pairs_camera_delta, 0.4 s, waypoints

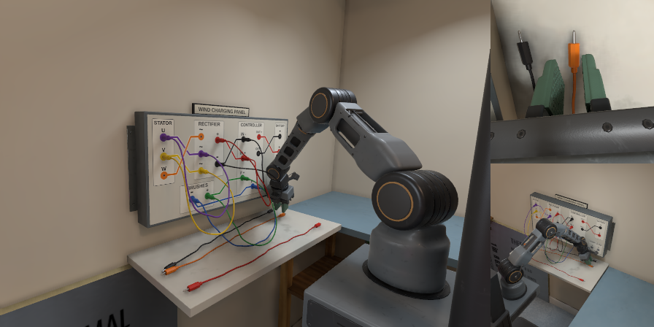R 148 176 1104, 14 83 54, 81 22 -55, 23. Base. Camera 378, 3 -99 -15

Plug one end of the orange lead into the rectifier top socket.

position x=+1 y=+27 z=+11 rotation rx=+0.0 ry=+2.3 rz=+0.2 | base forward=+0 left=+0 turn_left=+0.0
